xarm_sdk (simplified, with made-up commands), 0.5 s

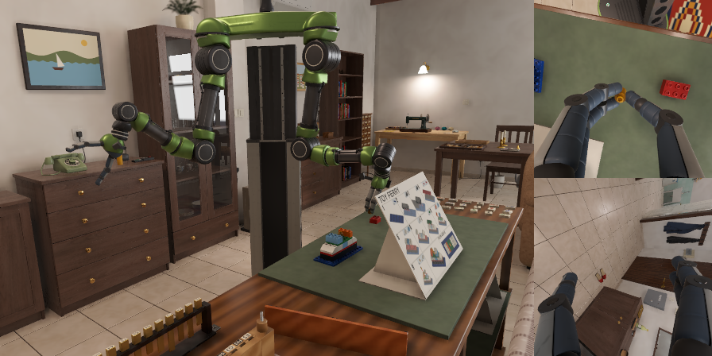R 467 -592 1135, 61 -60 -52, 36 -38 85, 126, tips 0 -75 146, 12 74 147, -12 74 147. L 149 420 902, 0 -27 -96, -91 39 -11, 4, tips 0 11 145, 12 -10 146, -12 -11 147. Base. Camera 1692 222 1350, -97 -14 -20, -14 99 -3
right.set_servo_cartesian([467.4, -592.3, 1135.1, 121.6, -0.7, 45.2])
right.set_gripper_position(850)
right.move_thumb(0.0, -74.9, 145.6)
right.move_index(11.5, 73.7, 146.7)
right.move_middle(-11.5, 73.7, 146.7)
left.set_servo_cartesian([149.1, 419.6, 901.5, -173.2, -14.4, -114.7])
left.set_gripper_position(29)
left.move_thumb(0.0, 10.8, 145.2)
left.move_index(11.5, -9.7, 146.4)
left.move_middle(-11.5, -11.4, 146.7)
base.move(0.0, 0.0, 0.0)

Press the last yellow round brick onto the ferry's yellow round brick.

right.move_index(11.5, 73.6, 146.8)
right.move_middle(-11.5, 73.6, 146.8)
left.set_servo_cartesian([265.5, 377.5, 916.6, -164.6, -8.5, -158.2])
left.set_gripper_position(0)
left.move_thumb(0.0, 2.3, 142.3)
left.move_index(11.5, -3.6, 143.9)
left.move_middle(-11.5, -3.4, 143.8)
base.move(-0.1, -0.1, 0.0)
